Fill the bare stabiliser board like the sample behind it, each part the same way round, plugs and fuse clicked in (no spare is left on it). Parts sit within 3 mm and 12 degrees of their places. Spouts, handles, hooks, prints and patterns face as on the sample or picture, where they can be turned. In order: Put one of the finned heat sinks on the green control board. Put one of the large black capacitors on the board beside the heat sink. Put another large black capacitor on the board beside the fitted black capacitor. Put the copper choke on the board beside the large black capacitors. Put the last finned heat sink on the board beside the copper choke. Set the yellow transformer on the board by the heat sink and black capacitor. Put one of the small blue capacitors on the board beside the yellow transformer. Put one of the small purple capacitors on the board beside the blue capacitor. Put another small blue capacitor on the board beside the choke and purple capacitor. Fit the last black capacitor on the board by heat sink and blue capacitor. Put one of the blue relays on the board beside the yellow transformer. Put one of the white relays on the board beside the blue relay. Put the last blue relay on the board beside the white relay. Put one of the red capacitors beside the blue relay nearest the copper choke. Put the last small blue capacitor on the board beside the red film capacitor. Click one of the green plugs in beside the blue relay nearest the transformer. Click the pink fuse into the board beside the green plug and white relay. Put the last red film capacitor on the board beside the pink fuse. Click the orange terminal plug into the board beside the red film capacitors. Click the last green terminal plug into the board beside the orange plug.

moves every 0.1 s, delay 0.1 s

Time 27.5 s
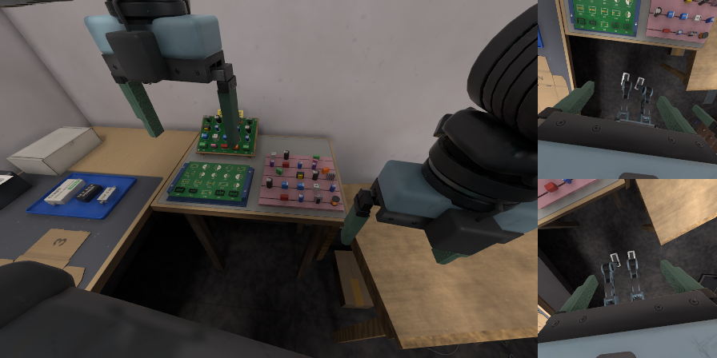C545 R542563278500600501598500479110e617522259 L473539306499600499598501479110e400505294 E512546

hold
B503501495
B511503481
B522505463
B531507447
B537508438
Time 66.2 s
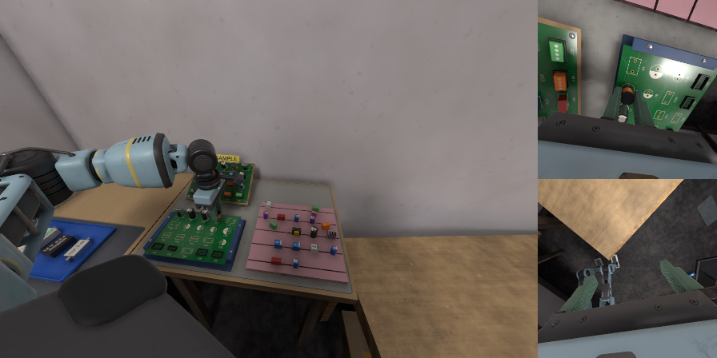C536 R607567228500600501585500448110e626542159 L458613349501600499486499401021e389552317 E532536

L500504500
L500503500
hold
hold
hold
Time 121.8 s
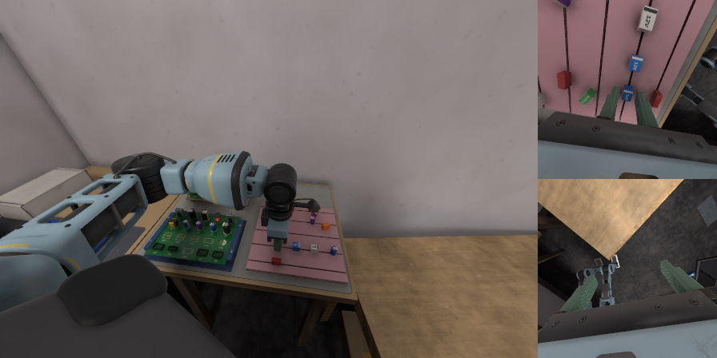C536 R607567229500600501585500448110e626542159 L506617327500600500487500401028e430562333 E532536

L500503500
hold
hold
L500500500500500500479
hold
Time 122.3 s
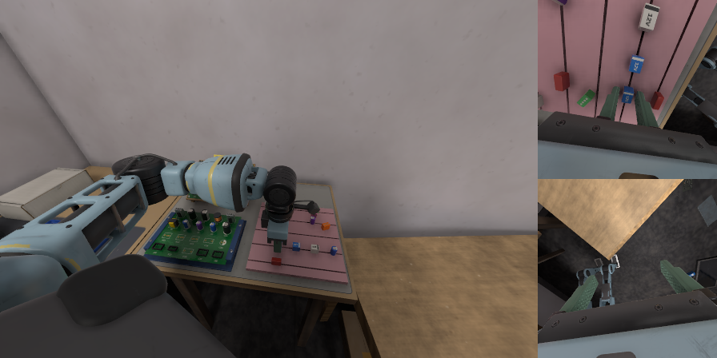C536 R607567229500600501585500448110e626542159 L506618327500600499487499401028e430562333 E532536

hold
hold
hold
hold
L500489500e501491501
L499477500
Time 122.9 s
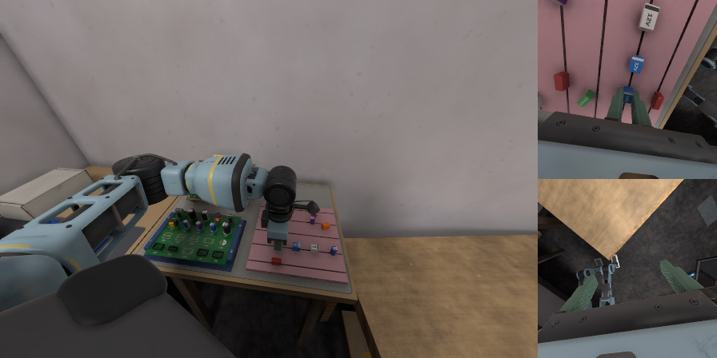C536 R607567229500600501585500448110e626542159 L506618327500600499487499401015e430562333 E532536

L496467500500495500500
L490464501500488500500
L478471502500477500500
L467484503500466500500
L460494504500458500500e460494491
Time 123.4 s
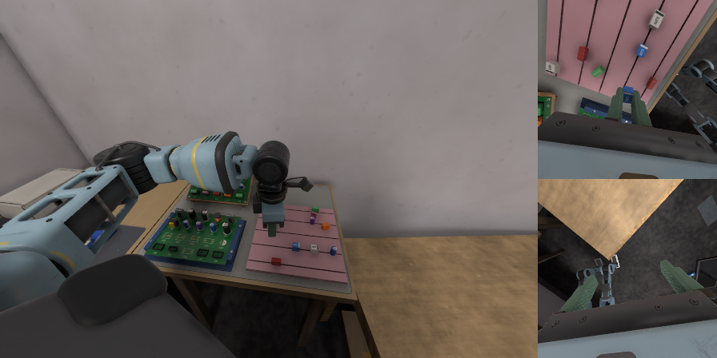C536 R607568229500600501585500448110e626542159 L499603328500600500511500401015e425555333 E532536

L457498504500453500500e458495488
L455500504499452500500e456497484
L455500504499452500500e456497481
L455500504500452500500e457496478
L455501504500452501500e459496476
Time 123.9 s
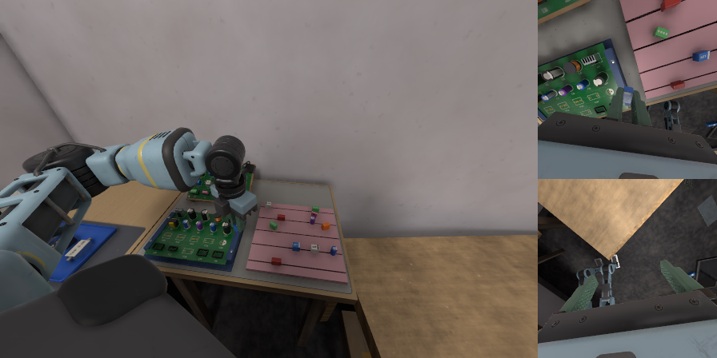C536 R607567229500600501585500448110e626542159 L476601330500600500583500444015e402552325 E532536

L455500504500451500500
L456500504500452500500
L455500504500452500500
L455500504500452501500
L455499504500452501500
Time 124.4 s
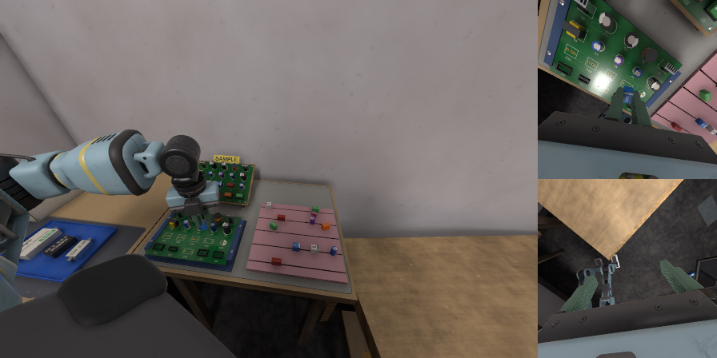C536 R607568229500600501585500448110e626542159 L450602332500600500592500539015e378550307 E532536

L455500504500452500500
L455500504500452500500e475494465
L456500503500453500500e478497467
L463500503500460500500
L471502502501469500500
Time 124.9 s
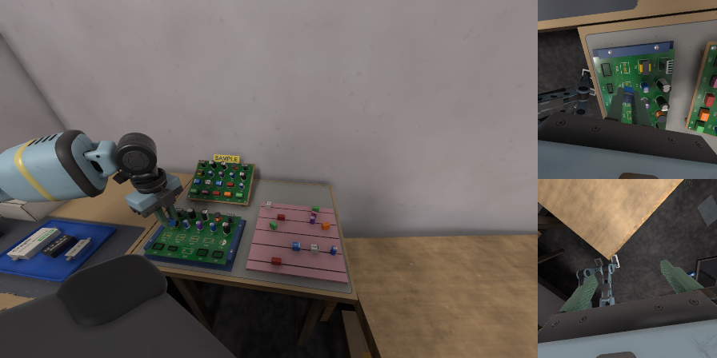C536 R607567229500600501585500448110e626542159 L428602334500600499532501595015e366547289 E532536

L482512501500481501500
L492519501500491501500
L498522501
L500519500
L500511500
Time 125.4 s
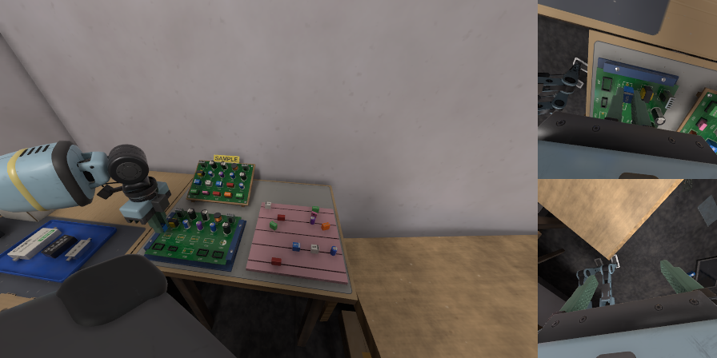C536 R607567229500600501585500448110e626542159 L423610334499600499514501599015e364546286 E532536

hold
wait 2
L501500500
L503502499
L504504499
L502504500
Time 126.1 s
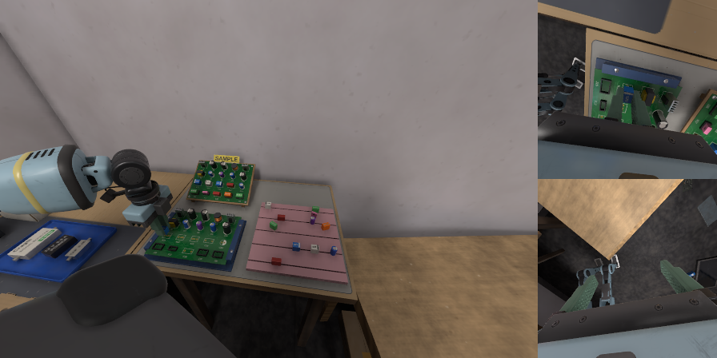C536 R607567229500600501585500448110e626542159 L423612334499600499514501599015e364546286 E532536

L501504500
L500505500
L500505500
L500505500
L500504500
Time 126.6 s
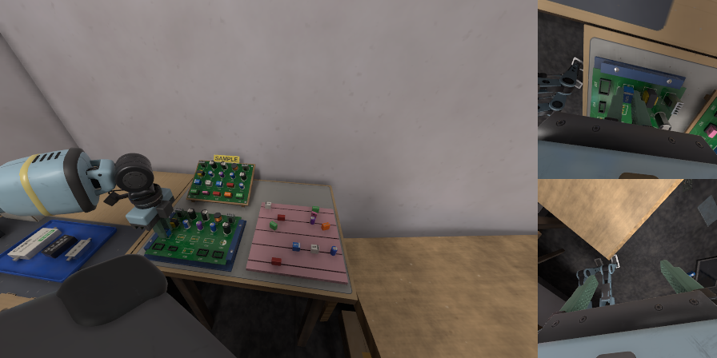C536 R607567229500600501585500448110e626542159 L424614334499600499514501599015e365546287 E532536

hold
hold
L500501500500500500510
L500501500500500500507
hold
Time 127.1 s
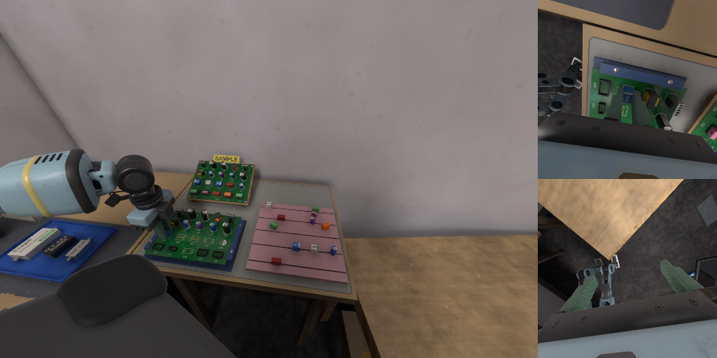C536 R607567229500600501585500448110e626542159 L424615334499600499514501599023e365546287 E532536

hold
L500494500
L500483500
L502475501
L507472502
